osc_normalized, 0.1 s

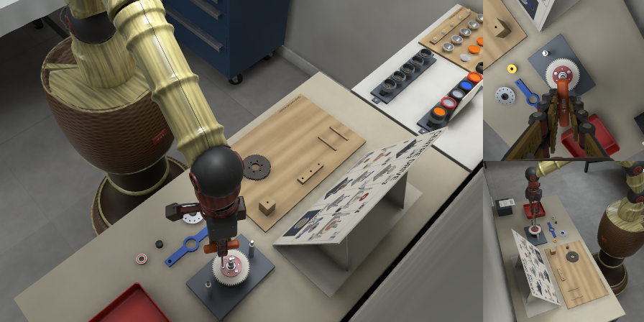R 666 -246 208, 0 -1 -100, 75 -66 1, 15. Base. Camera 908 -507 1039, -34 45 -83, 79 61 1

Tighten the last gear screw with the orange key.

[0.000, 0.000, 0.000, 0.008, 0.001, 0.345, 1.00, 0.000, 0.000, 0.000]
